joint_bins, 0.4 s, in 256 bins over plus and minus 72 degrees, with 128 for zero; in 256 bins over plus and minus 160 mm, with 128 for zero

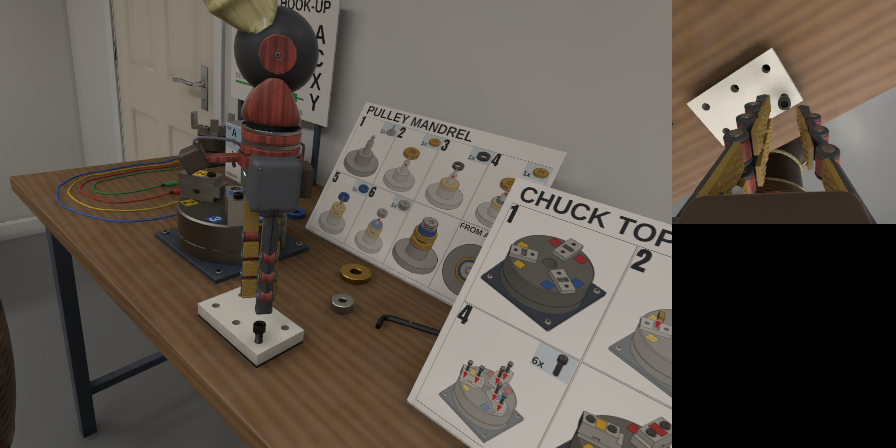R joints 61 8 36 99 0 37 -9, 269 -437 100, -1 0 -100, -79 -62 0, 26. Torso joints 253. Camera -149 -656 408, 87 28 -41, 35 -93 11

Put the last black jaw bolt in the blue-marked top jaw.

128 131 130 127 128 125 128 51 128
